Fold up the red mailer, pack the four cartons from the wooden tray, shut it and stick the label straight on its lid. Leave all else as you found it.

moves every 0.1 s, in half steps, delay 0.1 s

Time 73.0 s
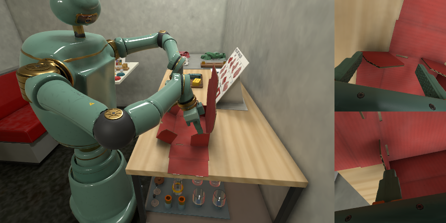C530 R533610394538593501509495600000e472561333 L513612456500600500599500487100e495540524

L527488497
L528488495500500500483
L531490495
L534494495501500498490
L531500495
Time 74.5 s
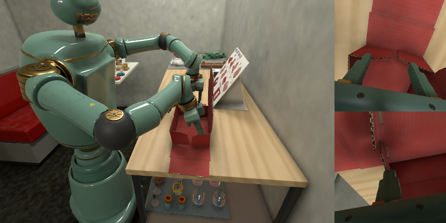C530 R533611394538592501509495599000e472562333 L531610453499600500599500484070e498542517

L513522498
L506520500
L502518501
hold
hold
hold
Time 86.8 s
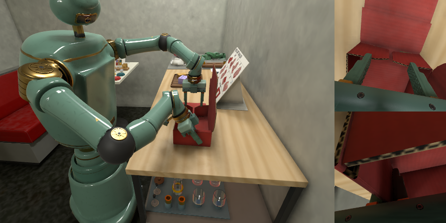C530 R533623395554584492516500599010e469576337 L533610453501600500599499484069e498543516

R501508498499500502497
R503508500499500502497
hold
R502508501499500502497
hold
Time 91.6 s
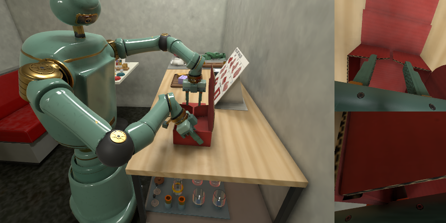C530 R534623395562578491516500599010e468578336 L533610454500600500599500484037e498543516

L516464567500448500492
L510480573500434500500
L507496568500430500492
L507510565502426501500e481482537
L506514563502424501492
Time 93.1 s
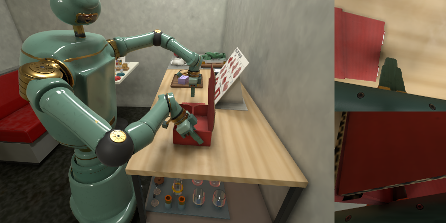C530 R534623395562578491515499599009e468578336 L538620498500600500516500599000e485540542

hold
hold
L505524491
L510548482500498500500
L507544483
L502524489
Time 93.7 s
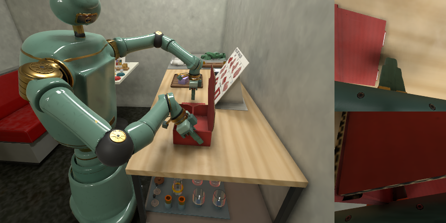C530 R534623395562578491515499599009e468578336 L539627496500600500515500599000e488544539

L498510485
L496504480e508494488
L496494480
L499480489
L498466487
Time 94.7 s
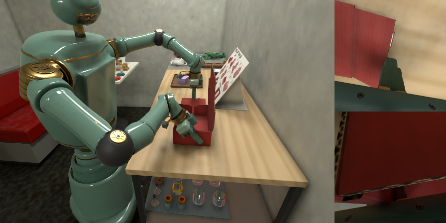C530 R534623395562578491515499599009e468578336 L539618492500600501514499599000e488539537

L495478469
L495480466
L495484461
L494488458
L495498461499500502500
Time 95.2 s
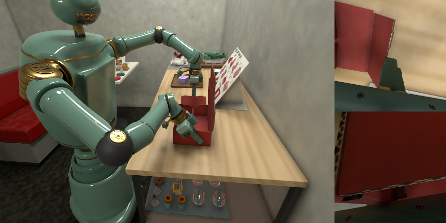C530 R534623395563577491515499599009e468578336 L538612485500600501514499599000e489535534

L495502472
L500498503490500502500
L505494537483500504500
L510508559479500503500
L510528559478500504500
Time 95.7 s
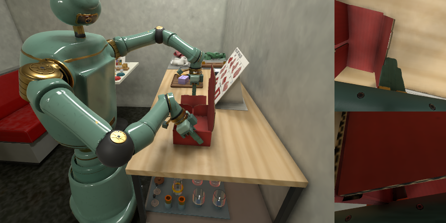C530 R534623395563577491515499599009e468578336 L538611485499600493514508599000e487537539

L507550546473500506500
L503564527472500505500
L500566500473500503500e492546512
L497556479479500503500
L497528470489500501500
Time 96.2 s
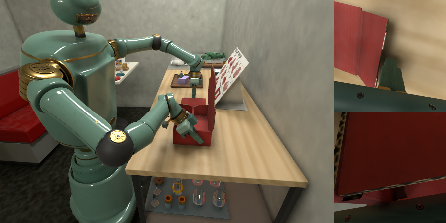C530 R534623395563577491515499599009e468578336 L539623492495596471514529595000e483548545

L496504468
L495502461504500498500
L494506458511500499500
L495506461515500498500
L495506463513500498500
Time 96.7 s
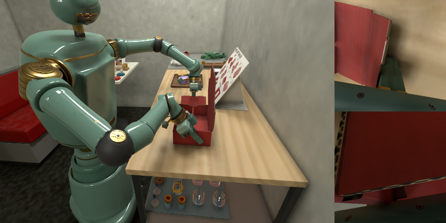C530 R534623395563577491515499599009e468578336 L538627484496595470514531594000e486549541

L495506466507500498500
L497504470
L498498475
L497486479
L499470477
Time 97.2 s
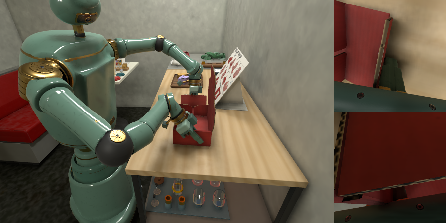C530 R534623395563577490516500599009e468578336 L537627476497597476514524596000e489547536

L497458473e504472493
L496452465e508468485
L494454458
L493462451496502502500
L491470447
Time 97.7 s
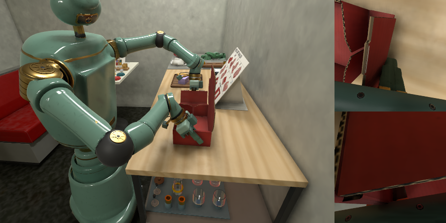C530 R534623395563577490516500599009e468578336 L536615470497597476514524596000e491540533

L494484449493500502500
L496494459490500502518
L513512506487500502500
L526522552486500501535
L524518569486496495500
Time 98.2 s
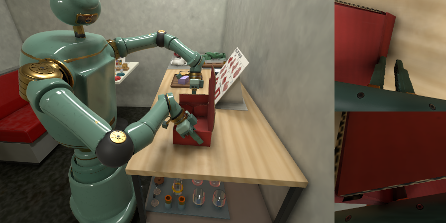C530 R534623395563577490516499599009e468578336 L535613462495595470514530594018e492541531

L514508557485494490500
L506502548486494488500
L506500545486494488500
L505502528
L502502510497498497500
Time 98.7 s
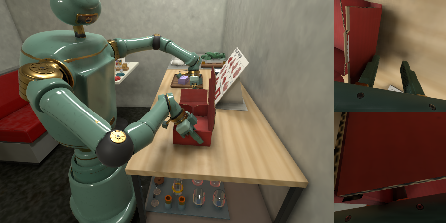C530 R534623395563577490516500599009e468578336 L539615479506590457513542590040e481547547

hold
hold
hold
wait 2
L504502498
hold
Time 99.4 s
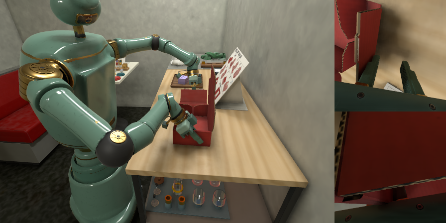C530 R534623395563577490516500599009e468578336 L539615479506590457513542590040e481547547

L501500498
hold
hold
hold
L505494491494498495515
L507486483488496489500
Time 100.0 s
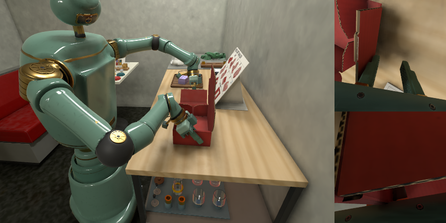C530 R534623395563577490516500599009e468578336 L539615479506590457513542590040e481547547

L508484478486494488500e491496511
L507484474485492487505
L509484457481490486500
R501522498496500489500 L510486443475488483500
L509492447476488485500
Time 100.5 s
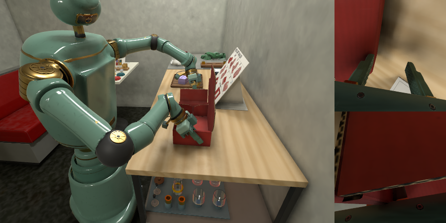C530 R534623395563577490516500599009e468578336 L541610470521581445513554583060e479548550

L506498460482488487500
L505502467485490490500
L505502470488490489494
L505498473495488485500
L504492469499486483500e511492488
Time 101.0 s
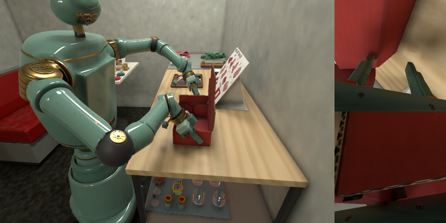C530 R534623395563577490516500599009e468578336 L543610461537568437511564576054e480550549

L500490460503490487494e516494482
L497492455509496492500
L496504462521500494494
L499512477531502495500
L501518487538502493500
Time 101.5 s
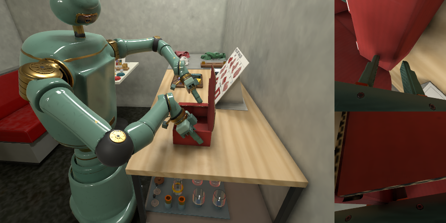C530 R534623395563577490516500599009e468578336 L543608452548570447513555583041e486548542

L501522493541500493495
L501524496542500494500
L503528497541500496495e531476437
L503530500541500496500
L503532500539500495494
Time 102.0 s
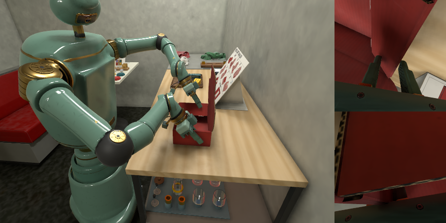C530 R534623395563577490516500599009e468578336 L543612450552582474515521597033e493542528

L503536503532500496500
L503536503523500499494
L503534508513500498500
L502536507504502501494
L502530510
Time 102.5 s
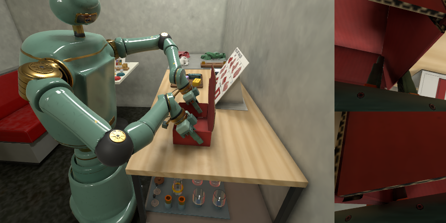C530 R534623395563577490516500599009e468578336 L543619451555583492515500599021e497544520

L502528507500500503494
hold
L502514504503500503494
hold
L502510501503500503495
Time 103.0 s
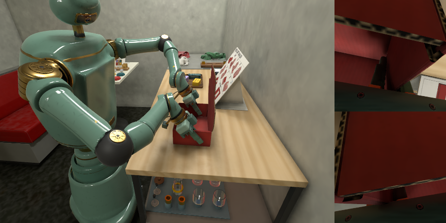C530 R534623395563577490516500599009e468578336 L543622452555583491515501599015e497545520

hold
L502510501502502501495
hold
hold
hold
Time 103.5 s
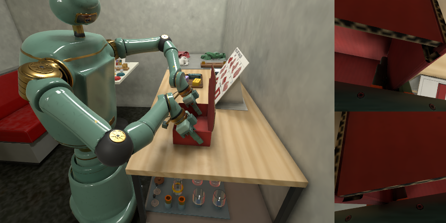C530 R534623395563577490516500599009e468578336 L543622452555583491515500599013e497545521

L502508501500500503496
hold
L501508498502500501497
L501508498502502501497
L501508498502502501497
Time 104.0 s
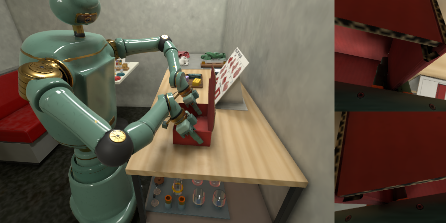C530 R534623395563577490516500599009e468578336 L543622453555583492514500599011e497545521

L501508498500502503497
L501506498500500503496
L501502498
L501498498502502501500
L501498498502502501497
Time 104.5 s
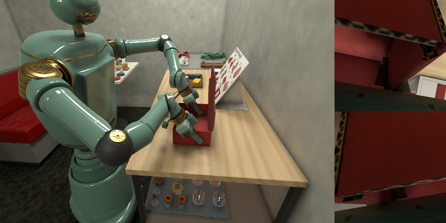C530 R534623395563577490516500599009e468578336 L543623453554583492514500599009e497545521

L503498497502502501497
L500500497500502503497
L500500497499502502497
hold
hold
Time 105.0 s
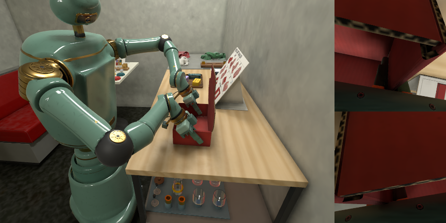C530 R534623395563577490516500599009e468578336 L543622453554583492514500599009e497545521

L500506497500502500500
L501512496500502497500
L501514496498502496500
L503520497500502494505
L503522497498502493500
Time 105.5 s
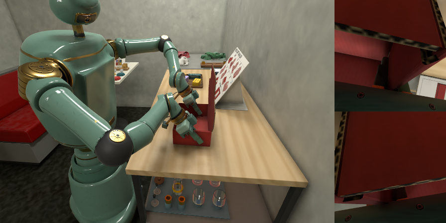C530 R534623395563577490516500599009e468578336 L543623453556582492514500599009e496546521

L503524497498502493500e501516498
L503524497498502493500e501514498
hold
hold
hold
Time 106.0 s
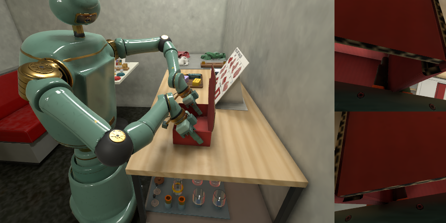C530 R534623395563577490516500599009e468578336 L544623453558581492514500599009e497546520

hold
hold
hold
hold
hold
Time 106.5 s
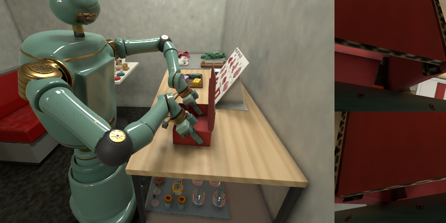C530 R534623395563577490516500599009e468578336 L544623453558581492514500599009e497546520

hold
hold
L501522496498504493500
L501522496498504487500
L501524496496504486500
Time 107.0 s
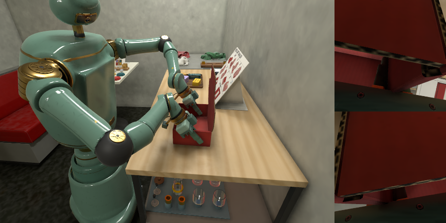C530 R534623395563577490516500599009e468578336 L544623453559580492514500599010e497546520

L501524496496504486500
L501524496498504485500
L501524496496504483500
hold
hold
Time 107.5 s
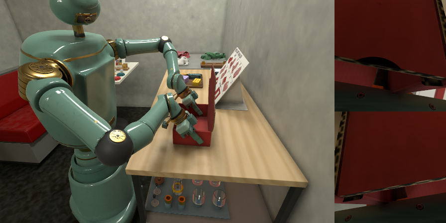C530 R534623395563577490516500599009e468578336 L544623453561578491514500599010e497547521

L500528497498504485500
L500530497
hold
L500530497
hold
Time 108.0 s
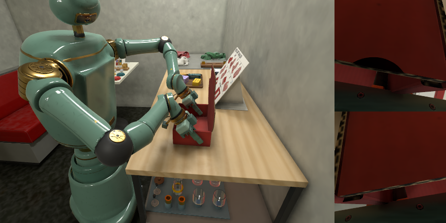C530 R534623395563577490516500599009e468578336 L544623453562578491514500599010e497547521

hold
R503510500496500489490 L503514497498502485490
R504502501496500489523 L504500498498502485522
R504500501 L505496497
hold
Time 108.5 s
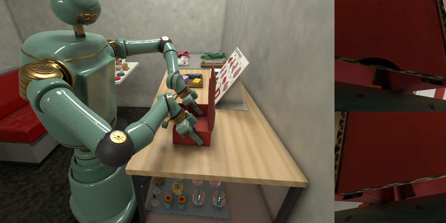C530 R534622395564576490516500599033e468578336 L544622452563577491514500599029e496547521

hold
R500504500498500499500 L500504503500500497500
R496496502501500511500 L495496503504500511500
R492482503503500524500 L489482506507500522500e501460493
R483464504503500524500 L482462505504500522500
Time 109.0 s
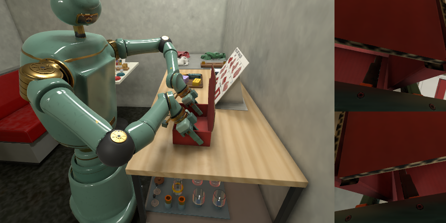C530 R534620396559581491515500599032e469576336 L544620452559580491515500599032e496544522

R472454505503500518500 L472452505503500518500
R463444505502500513500 L467442508504500514500
R459438504502500515500 L463436512505500515500
R460440500503500524500 L463440515506498524500
R461448495505502531500 L464448517506498532500
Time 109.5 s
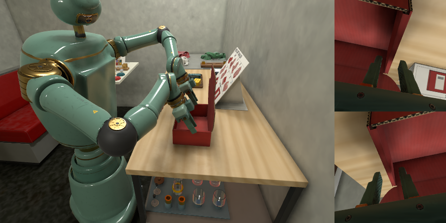C530 R525605397545589493514500599032e472565335 L535604454545589493515500599032e493531525

R464456495505502534500 L469456518506500532500
R470462495505500531500 L474462514506500529500
R481476497504500520500 L484478510504500520500
hold
L499500502
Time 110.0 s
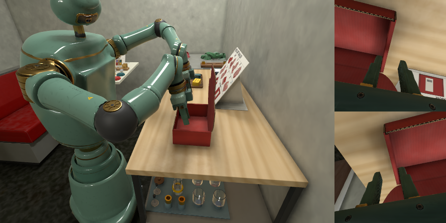C530 R519598396526597496515500599032e473556334 L529597457526597496515500599032e491525526

hold
R497500500
hold
L497498500
hold
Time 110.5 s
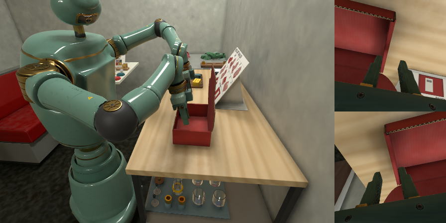C530 R519598396526597496515500599032e473556334 L529597457526597496515500599032e491525526

hold
hold
R491498489499472502500 L492500515500500500517
R481498476497442503497 L488500529500500500531
R475498468499430502500 L487498533
R475498468500430503500 L489498530
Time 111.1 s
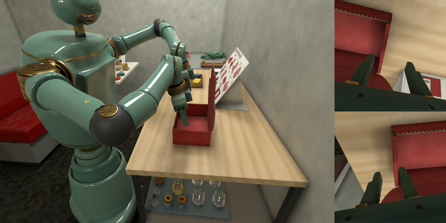C530 R516597392525597502488501599029e468560327 L527596461526597496515500599063e489525531

R475498468499430504500 L494500519
R475498468497428503500 L496500507
R475498468497428503500
R475498468497428503500e470520479
R474498466499430504500e473518482
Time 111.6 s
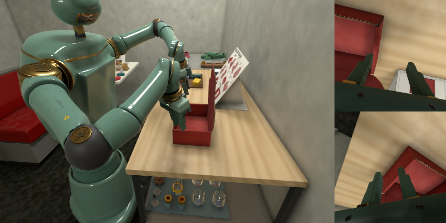C530 R510597383517597515430501571029e459565319 L526596464526597496515500599063e488525533

R474498466499430504497e475512483 L500500500
R477498466499430502497e479506484
R477496469499436502500e484504488
R485498481499460502500
hold
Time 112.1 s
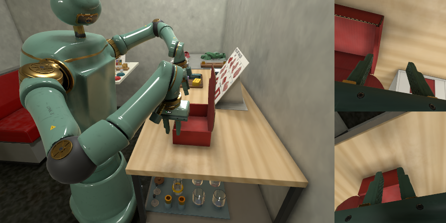C530 R504596375504598521402500518026e454567315 L526596464526597496515500599063e488525533

hold
hold
hold
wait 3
R497498500
hold
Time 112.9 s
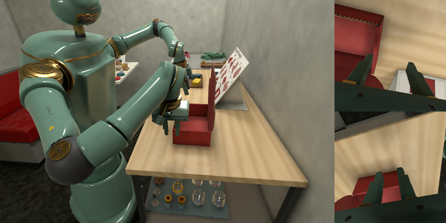C530 R504596375503598520401500516026e454567315 L526596464526597496515500599063e488525533

R497498500
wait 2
B500501499
B500506491
B500516476
B500526460
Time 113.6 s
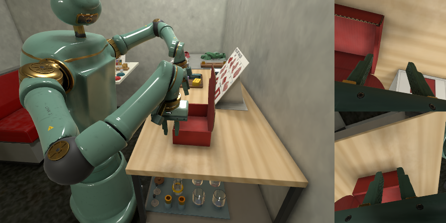C530 R502596374504598520402500518026e450567316 L527596463526597496517500599063e491525533

B501535446
B502542437
B502545432
B502544433
B502540439
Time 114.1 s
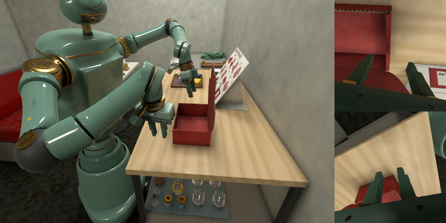C530 R491596372508598519408500538026e426567327 L533596454524597490538500593063e514525529

B501533450
B500523464
B500512482
hold
hold
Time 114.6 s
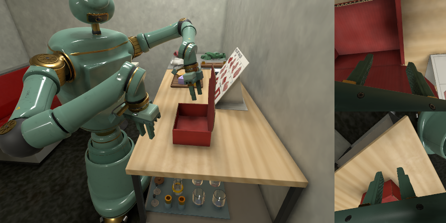C530 R483596372510598518414500550026e415567334 L536596447523597487550500587063e525525525

hold
hold
L502504528502498501500
L507508559500496503500
L515512593502494504500
